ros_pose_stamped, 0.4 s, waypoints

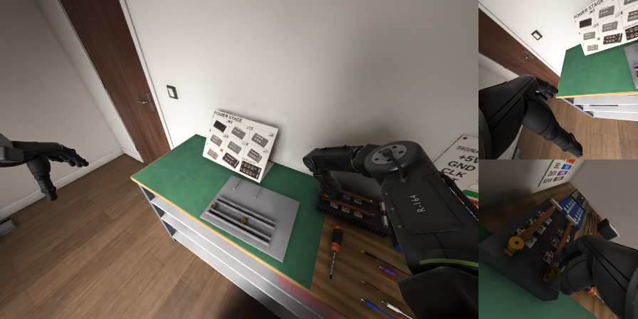R 518 -451 83, -1 0 -100, -61 -79 1, 13, tips 12 26 104, 20 51 105, 5 52 105, -9 36 47, -19 35 42. L 425 331 404, 0 0 -100, -100 0 0, 81, tips 13 10 103, 18 -89 104, 3 -90 105, -11 -90 102, -24 -88 86. Base. Camera 138 -11 664, 75 -10 -65, -13 -99 0
right_pose: {position: {x: 0.5184, y: -0.4511, z: 0.0834}, orientation: {x: 0.946, y: -0.324, z: -0.005, w: 0.001}}
right_gripper: {position: 0.0130}
right_thumb: {thumb_x: 0.0116, thumb_y: 0.0258, thumb_z: 0.1040}
right_index: {index_x: 0.0202, index_y: 0.0506, index_z: 0.1055}
right_middle: {middle_x: 0.0047, middle_y: 0.0523, middle_z: 0.1053}
right_ring: {ring_x: -0.0085, ring_y: 0.0357, ring_z: 0.0467}
right_little: {little_x: -0.0185, little_y: 0.0350, little_z: 0.0425}
left_pose: {position: {x: 0.4250, y: 0.3309, z: 0.4042}, orientation: {x: 0.707, y: -0.707, z: -0.001, w: 0.001}}
left_gripper: {position: 0.0806}
left_thumb: {thumb_x: 0.0126, thumb_y: 0.0104, thumb_z: 0.1033}
left_index: {index_x: 0.0177, index_y: -0.0890, index_z: 0.1043}
left_middle: {middle_x: 0.0033, middle_y: -0.0895, middle_z: 0.1053}
left_ring: {ring_x: -0.0105, ring_y: -0.0901, ring_z: 0.1021}
left_little: {little_x: -0.0237, little_y: -0.0879, little_z: 0.0857}
base: {forward: 0.0000, left: 0.0000, turn_left: 0.000}

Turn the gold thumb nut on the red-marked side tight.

right_pose: {position: {x: 0.5188, y: -0.4514, z: 0.0840}, orientation: {x: 0.997, y: -0.081, z: -0.006, w: 0.002}}
right_gripper: {position: 0.0183}
right_thumb: {thumb_x: 0.0115, thumb_y: 0.0225, thumb_z: 0.1042}
right_index: {index_x: 0.0205, index_y: 0.0538, index_z: 0.1054}
right_middle: {middle_x: 0.0047, middle_y: 0.0551, middle_z: 0.1054}
right_ring: {ring_x: -0.0086, ring_y: 0.0359, ring_z: 0.0464}
right_little: {little_x: -0.0182, little_y: 0.0350, little_z: 0.0425}
left_pose: {position: {x: 0.4252, y: 0.3318, z: 0.4038}, orientation: {x: 0.707, y: -0.707, z: -0.001, w: 0.001}}
